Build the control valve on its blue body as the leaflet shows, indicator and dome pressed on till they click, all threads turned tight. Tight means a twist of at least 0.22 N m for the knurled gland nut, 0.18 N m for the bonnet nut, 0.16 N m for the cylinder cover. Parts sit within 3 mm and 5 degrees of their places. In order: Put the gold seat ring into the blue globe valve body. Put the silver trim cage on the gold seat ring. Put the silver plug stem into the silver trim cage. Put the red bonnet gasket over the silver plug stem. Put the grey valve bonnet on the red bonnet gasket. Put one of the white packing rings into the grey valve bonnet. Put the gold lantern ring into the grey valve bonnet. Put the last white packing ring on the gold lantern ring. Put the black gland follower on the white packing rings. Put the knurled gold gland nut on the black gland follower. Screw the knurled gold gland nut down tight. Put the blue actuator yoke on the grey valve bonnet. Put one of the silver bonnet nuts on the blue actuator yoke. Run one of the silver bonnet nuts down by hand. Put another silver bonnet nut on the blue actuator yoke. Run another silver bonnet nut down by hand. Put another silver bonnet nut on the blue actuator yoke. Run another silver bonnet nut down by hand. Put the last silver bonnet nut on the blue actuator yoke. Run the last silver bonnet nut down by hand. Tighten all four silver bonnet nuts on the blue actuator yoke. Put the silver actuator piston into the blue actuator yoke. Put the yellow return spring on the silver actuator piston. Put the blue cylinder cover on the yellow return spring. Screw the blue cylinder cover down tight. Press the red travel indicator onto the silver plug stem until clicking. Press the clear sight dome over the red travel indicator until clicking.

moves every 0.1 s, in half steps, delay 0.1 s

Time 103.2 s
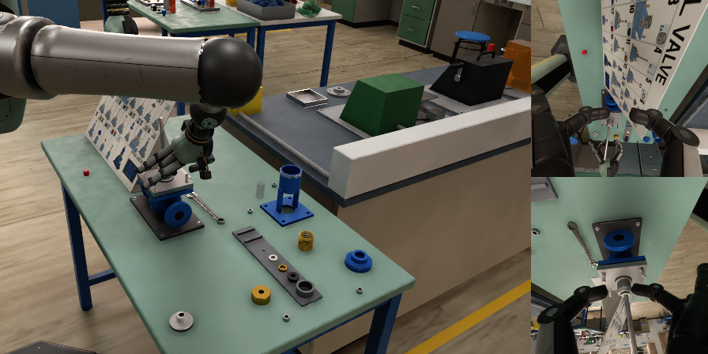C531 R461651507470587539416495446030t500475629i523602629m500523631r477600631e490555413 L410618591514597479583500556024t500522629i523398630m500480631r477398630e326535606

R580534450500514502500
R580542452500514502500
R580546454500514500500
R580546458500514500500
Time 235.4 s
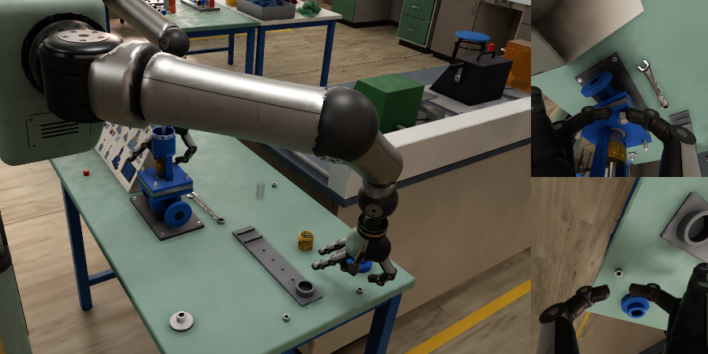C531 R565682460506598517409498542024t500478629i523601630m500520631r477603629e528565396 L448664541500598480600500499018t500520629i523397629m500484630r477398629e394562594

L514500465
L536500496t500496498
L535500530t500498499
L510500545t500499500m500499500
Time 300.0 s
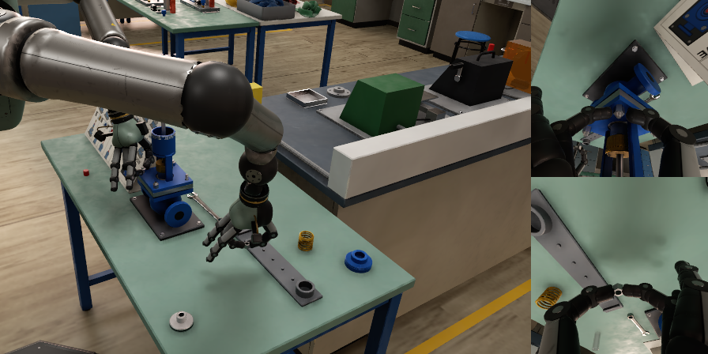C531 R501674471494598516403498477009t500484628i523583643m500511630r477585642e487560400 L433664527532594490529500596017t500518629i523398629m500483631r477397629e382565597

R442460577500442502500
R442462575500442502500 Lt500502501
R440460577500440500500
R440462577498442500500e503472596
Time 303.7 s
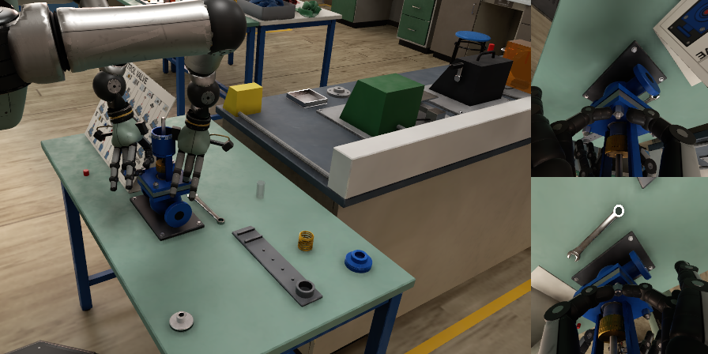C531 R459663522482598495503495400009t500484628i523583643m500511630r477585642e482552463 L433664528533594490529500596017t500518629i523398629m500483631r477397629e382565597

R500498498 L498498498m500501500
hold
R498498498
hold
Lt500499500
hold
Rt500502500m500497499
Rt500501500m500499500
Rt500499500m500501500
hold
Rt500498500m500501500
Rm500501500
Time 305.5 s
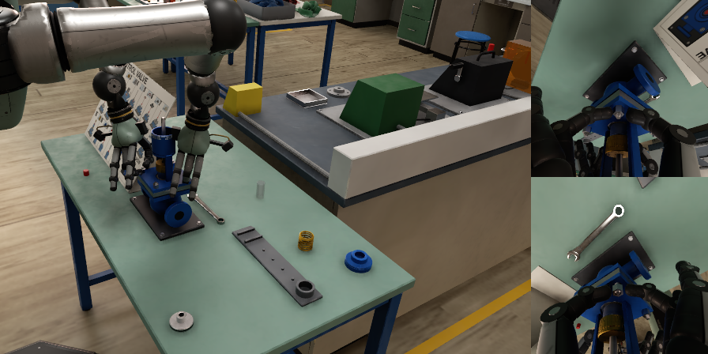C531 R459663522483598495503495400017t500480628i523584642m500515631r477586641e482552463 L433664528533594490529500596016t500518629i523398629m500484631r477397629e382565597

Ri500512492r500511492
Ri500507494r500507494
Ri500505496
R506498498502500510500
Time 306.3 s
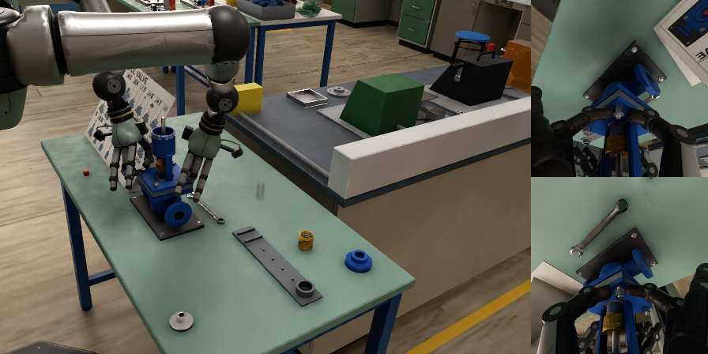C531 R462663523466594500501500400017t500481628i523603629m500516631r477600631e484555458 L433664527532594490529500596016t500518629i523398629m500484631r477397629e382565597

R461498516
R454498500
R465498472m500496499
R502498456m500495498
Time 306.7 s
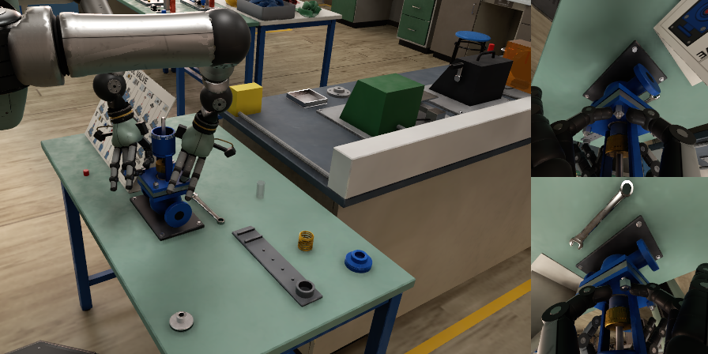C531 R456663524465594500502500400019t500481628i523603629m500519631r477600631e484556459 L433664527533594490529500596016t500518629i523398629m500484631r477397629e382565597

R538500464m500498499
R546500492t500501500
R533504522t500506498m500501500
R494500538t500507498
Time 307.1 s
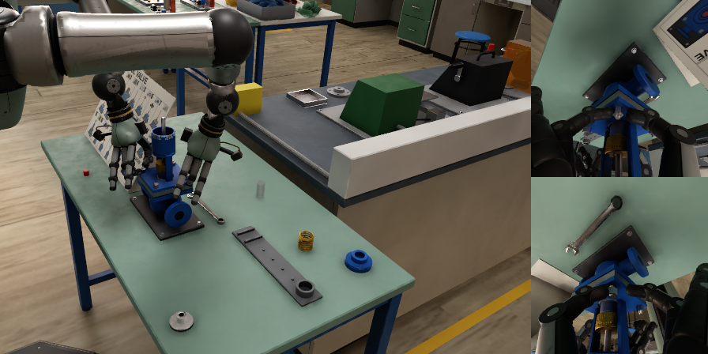C531 R462663521465594500502500400020t500478630i523603629m500516630r477600631e485555455 L432664528533594490529500596016t500518629i523398629m500484631r477397629e382565597

R461498530t500503499
R454498502t500501500
R467498470m500496499
R502498456500500500500m500495499
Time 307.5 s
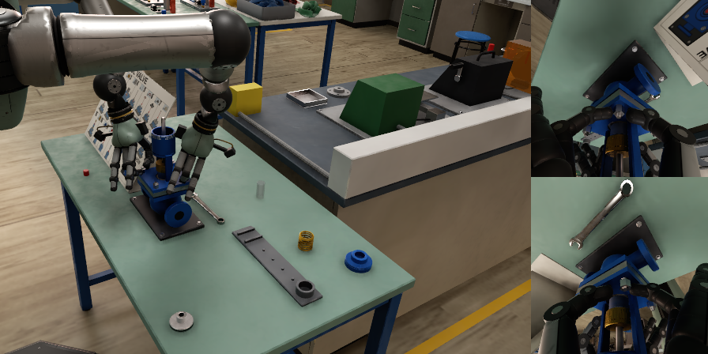C531 R456663524465594500502500400019t500482629i523603629m500519631r477600631e484556459 L433664527533594490530500596016t500518629i523398629m500484631r477397629e382565597

R540498466m500498500
R548500492
R535502520t500505497
R494500538t500506496
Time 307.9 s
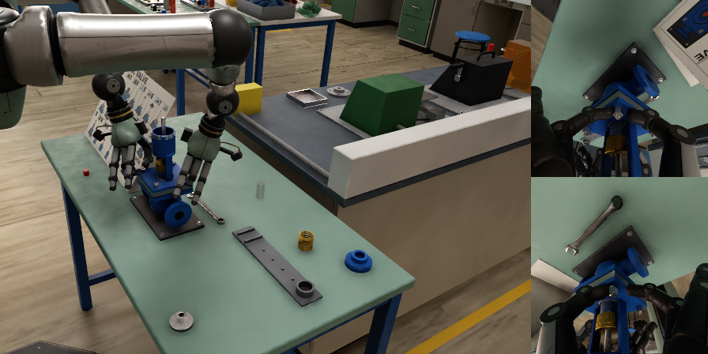C531 R462663521465594499502500400020t500479631i523603629m500516631r477601631e485556455 L432664528533594490529500596016t500518629i523398629m500484631r477397629e382565597

R461498530t500502499
R454498502
R467498472
R502498456m500496498e514490467
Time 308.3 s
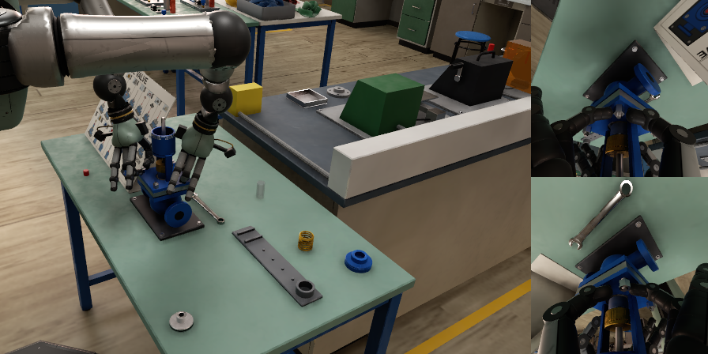C531 R456663524465594499502500400018t500482629i523603629m500518631r477601631e484557459 L433664527533594490530500596016t500518629i523398629m500484631r477397629e382565597

R540498466m500499499
R548500492
R535502522t500506497
R494500538t500507496
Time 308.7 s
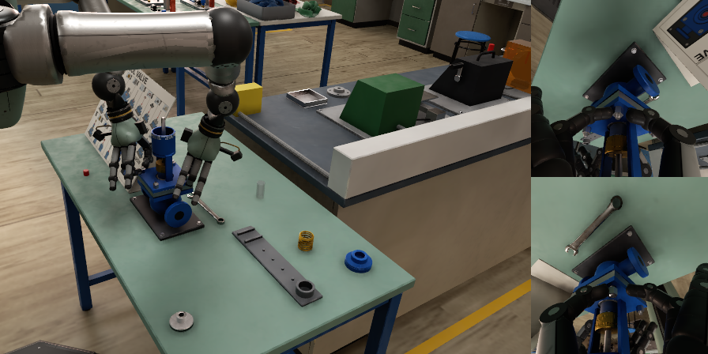C531 R461663520466594499502500400022t500477631i523603629m500516630r477601631e485555455 L432664528533594490529500596016t500518629i523398629m500484631r477397629e382565597

R461498530t500503498
R454498502t500501500
R467496472m500496499
R502498456t500499501m500495499
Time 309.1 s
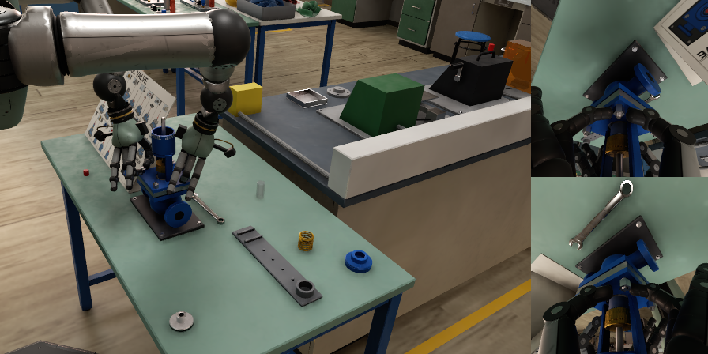C531 R456663524465594499502500400018t500482629i523603629m500518631r477601631e484556459 L433664527533594490530500596016t500518629i523398629m500484631r477397629e382565597

R538500464m500499500
R549500490
R535504522t500505497
R494502540t500507496
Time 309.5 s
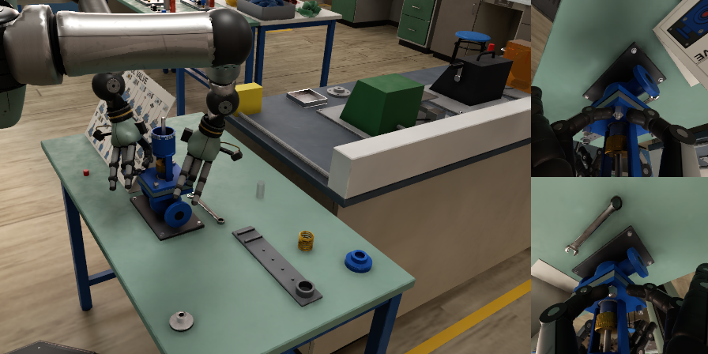C531 R462663521465594499502500400020t500478631i523603629m500516631r477601631e485555455 L432664528533594490529500596016t500518629i523398629m500484631r477397629e382565597

R461498530t500503499
R454496500t500501500
R467496470
R502498456m500496498
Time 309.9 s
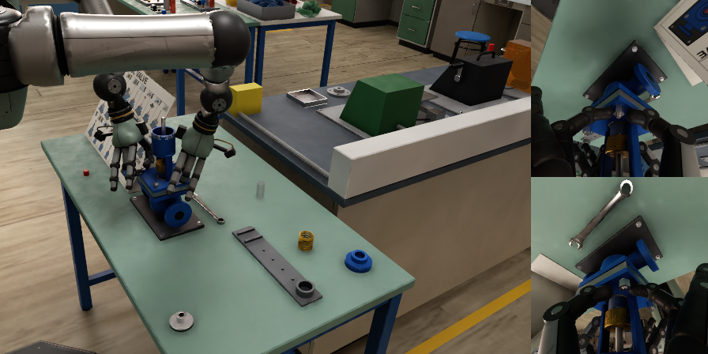C531 R456663524465594499502500400019t500482629i523603629m500519631r477601631e484557459 L433664527533594490530500596016t500518629i523398629m500484631r477397629e382565597

R538500466m500498499
R548500492m500499500
R535502522
R494500538t500507496
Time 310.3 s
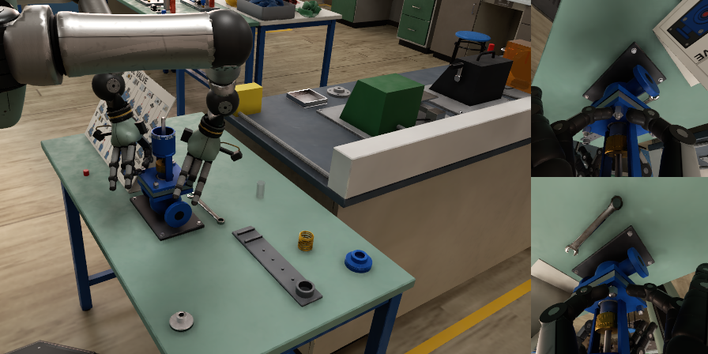C531 R462663521465594499502500400020t500479630i523603629m500516630r477601631e485556455 L432664528533594490529500596016t500518629i523398629m500484631r477397629e382565597

R461498530t500503499
R454498502t500501500
R467498472
R502498456m500496498
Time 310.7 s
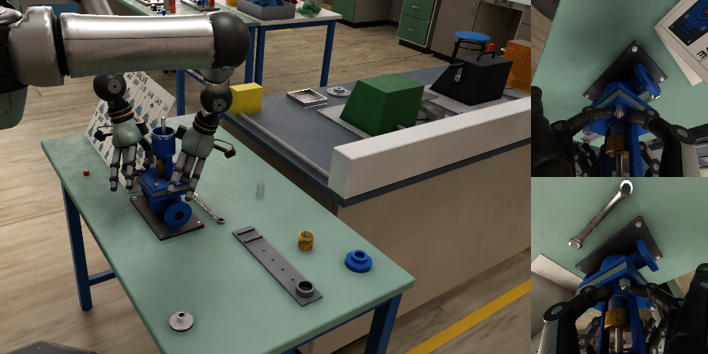C531 R456663524465594499502500400018t500482629i523603629m500518631r477601631e484557459 L433664527533594490530500596016t500518629i523398629m500484631r477397629e382565597

R540498464m500499499
R548500492
R537502522t500505497e488494533
R494500538t500507496e482502543
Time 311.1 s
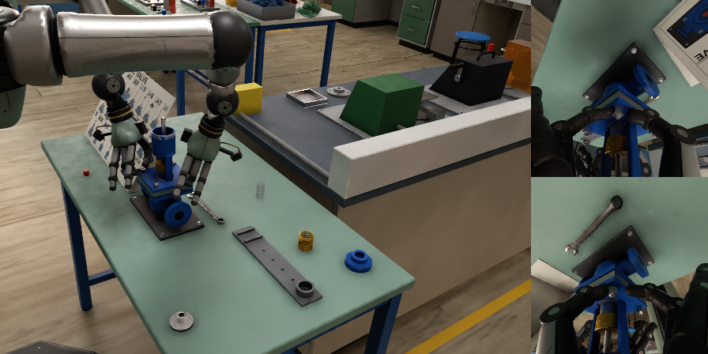C531 R461663520466594500502500400022t500477632i523603629m500516630r477601631e486556454 L432664528533594490529500596016t500518629i523398629m500484631r477397629e382565597

R461498530t500503498e486506531
R454498502t500501499
R467496472m500496499
R502498456t500499501m500496499
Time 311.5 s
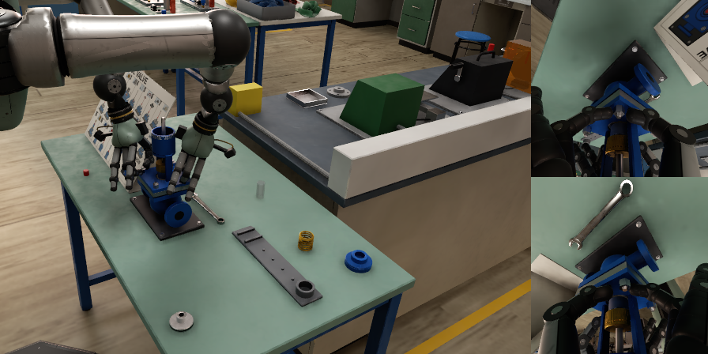C531 R457663525465594499502500400019t500482628i523603629m500520631r477601631e484556459 L433664527532594490530500596016t500518629i523398629m500484631r477397629e382565597

R538500464m500499500
R548500492
R535504522t500505498
R506502536t500507497 L502500498
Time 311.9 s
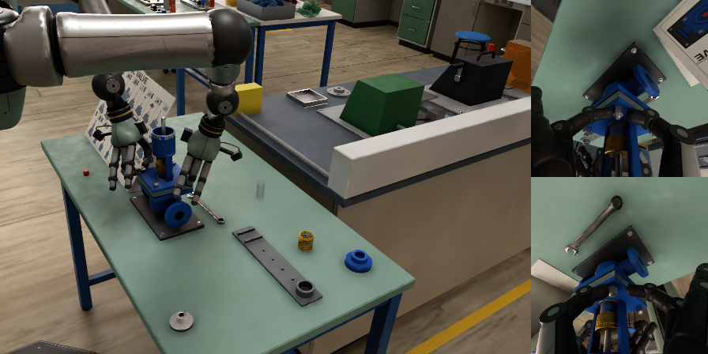C531 R461663520466594500502500400022t500477631i523603629m500516631r477601631e485555455 L432664528533594490529500596016t500518629i523398629m500484631r477397629e382565597

R497498524t500503499
Lt500501500
hold
hold
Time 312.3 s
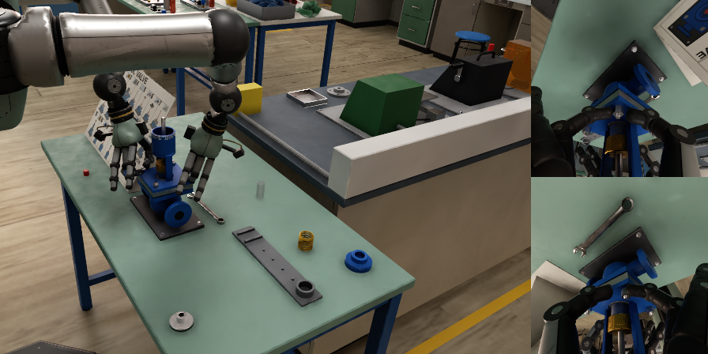C531 R462663525465594499502500400016t500482629i523603629m500516631r477601630e484556459 L433664528533594490529500596016t500518629i523398629m500484631r477397629e382565597

R474498503
R452498502
R451498482
R480500459m500496499
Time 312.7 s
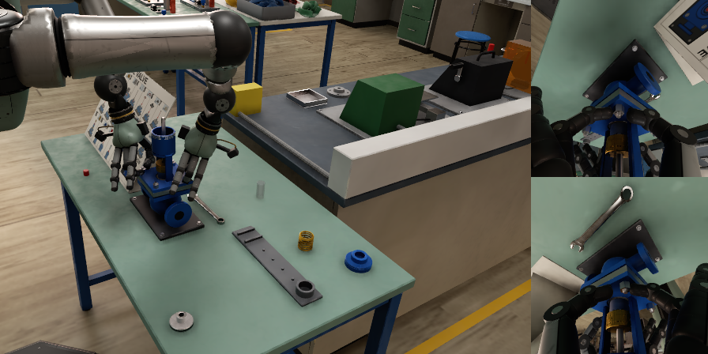C531 R457663525465594500502500400020t500482629i523603629m500520631r477601630e484556459 L433664527532594490530500596017t500518629i523398629m500484631r477397629e382565597

R522498461
R549498480
R544502510
R512506533t500506497
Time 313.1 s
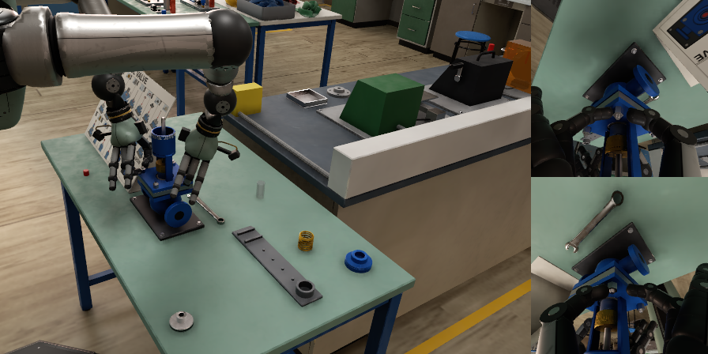C531 R462663521466594500502500400021t500478631i523603629m500517631r477601630e486556454 L432664528533594490529500596017t500518629i523398629m500484631r477397629e382565597

R474500537t500503498
R451496516t500501499
R457496484
R486498459 Lm500499500
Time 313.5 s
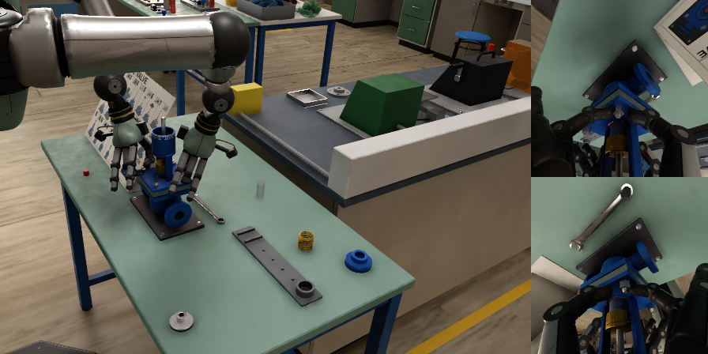C531 R456663525465594499502500400019t500482629i523603629m500519631r477601630e484557459 L433664527532594490530500596017t500518629i523398629m500484631r477397629e382565597

R526498459
R549500480
R544502510
R512506533t500506498
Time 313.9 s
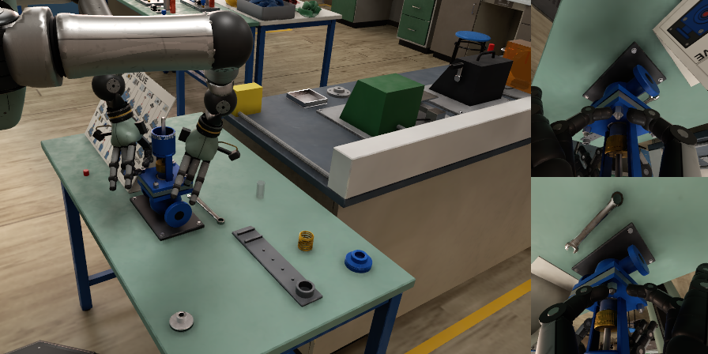C531 R460662520465594500502501400022t500477631i523603629m500517631r477601630e486556454 L432664528533594490529500596018t500518629i523398629m500483631r477397629e382565597

R474500537 Lm500501500
R451498516t500501500
R457496484
R486496459e512490469
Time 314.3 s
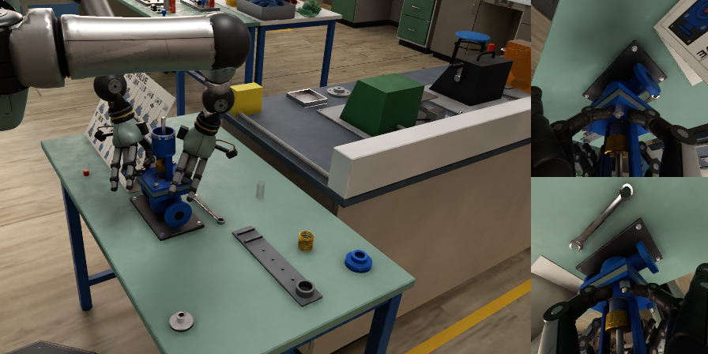C531 R457663525465594499502500400019t500482629i523603629m500519631r477601630e484557459 L433664527532594490530500596017t500518629i523398629m500483631r477397629e382565597

R526498459e511486471
R549500480e505496488
R544504510
R512506533t500506497
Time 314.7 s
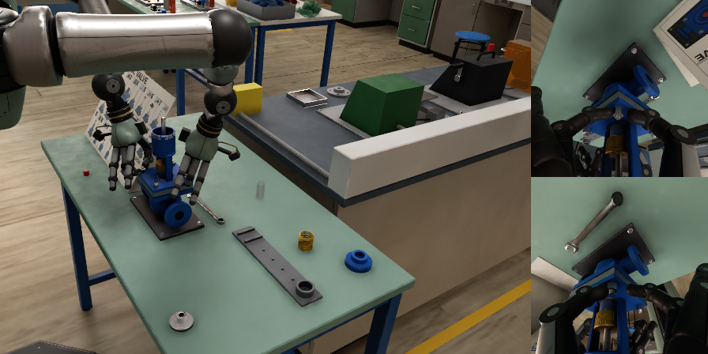C531 R462663520466594500502500400022t500477631i523603629m500517631r477601630e486555454 L432664528533594490529500596017t500519629i523398629m500484631r477397629e382565597

R474500537t500504498
R451496516t500502499
R457496484
R486498459m500495499
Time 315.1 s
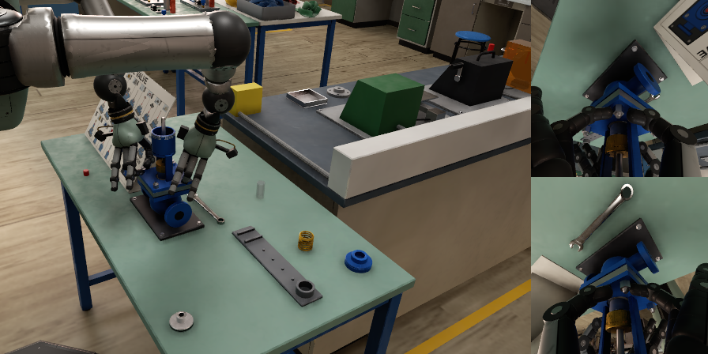C531 R457663525465594499502500400020t500482629i523603629m500520631r477601630e484557459 L433664527533594490530500596017t500519629i523398629m500484631r477397629e382565597

R524498459
R549500480m500499500
R544504510
R512506533
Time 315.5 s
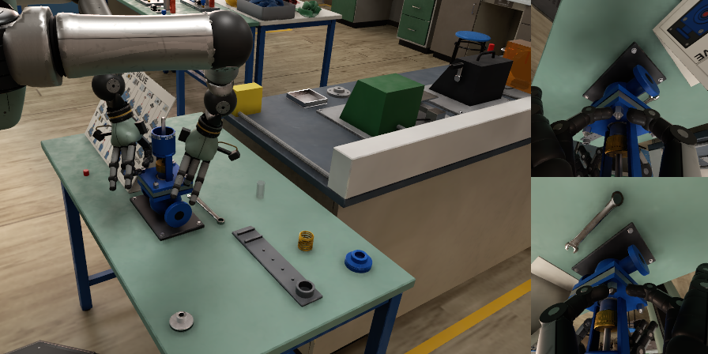C531 R462663521466594500502501400020t500478630i523603629m500516631r477601630e486556454 L432664528533594490529500596017t500519629i523398629m500484631r477397629e382565597

R472500535
R451496516t500501500
R457496484m500498500
R484498461
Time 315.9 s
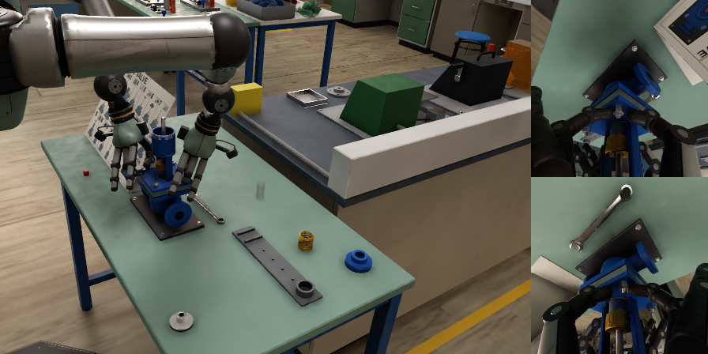C531 R457663525465594499502500400019t500482629i523603629m500519631r477601630e484557459 L433664527532594490530500596017t500519629i523398629m500484631r477397629e382565597

R526500461
R549500480
R542502508
R510504533t500506498
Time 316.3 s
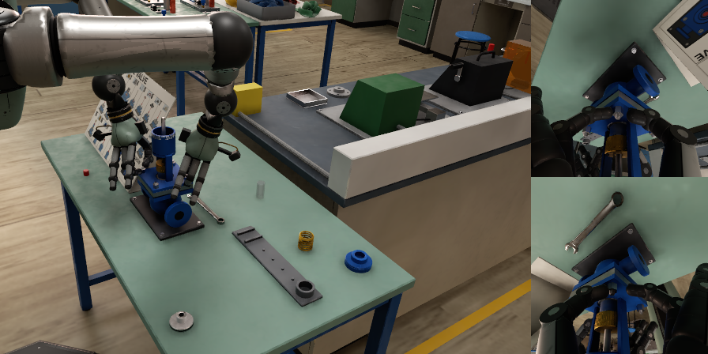C531 R462663520466594500502500400021t500478631i523603629m500516631r477601630e486556454 L432664528533594490529500596017t500519629i523398629m500484631r477397629e382565597

R472500537
R453498516t500501499
R455496484
R482498459m500496499
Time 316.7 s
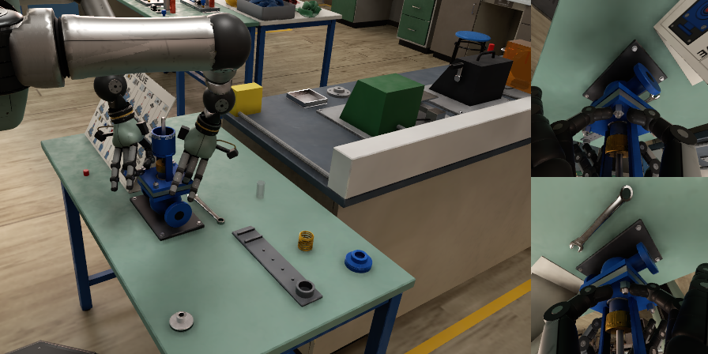C531 R457664525465594499502500400019t500482629i523603629m500519631r477601630e484558459 L433664527532594490530500596017t500519629i523398629m500484631r477397629e382565597

R524500461e511488473
R549500480e500488492
R548502500e498498510
R523506515t500506498
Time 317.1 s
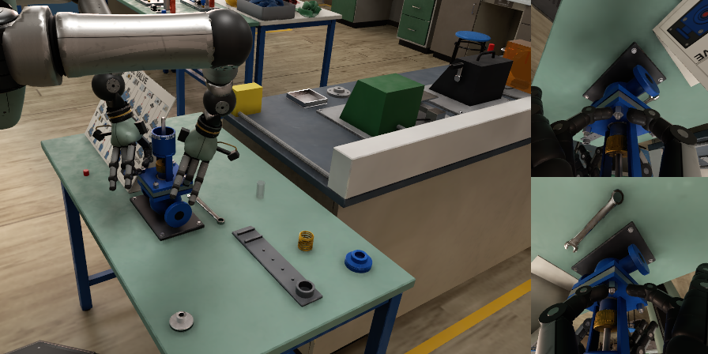C531 R461663520466594500502501400022t500477631i523603629m500516631r477602630e486556454 L432664528533594490529500596017t500519629i523398629m500484631r477397629e382565597

R489500518
R472496507t500502500
R476496499
hold
